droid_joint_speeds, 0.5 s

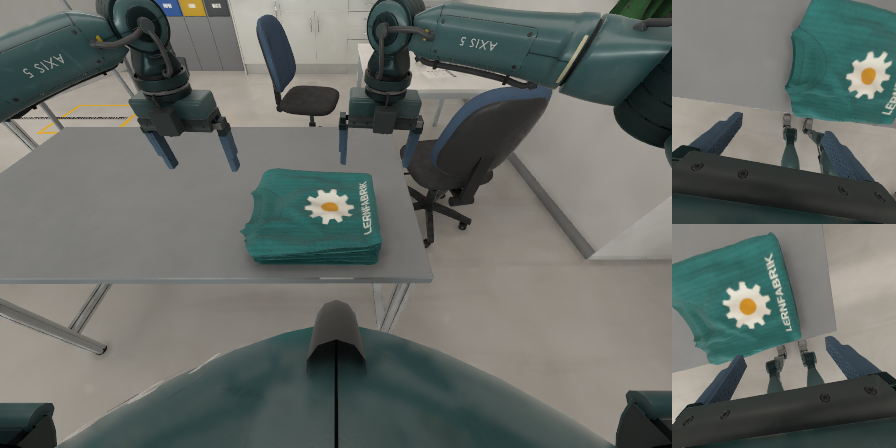R joints 103 20 -96 77 -79 90 59, 527 -75 1079, 2 2 -100, -5 -100 -2, 110. L joints 95 46 -82 90 -87 101 40, 504 248 1086, 0 -1 -100, -7 -100 1, 110. Torso joints 439. Base. Head 0 49. Camera 108 0 1364, 66 0 -75, 0 -100 0

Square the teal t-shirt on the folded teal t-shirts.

done
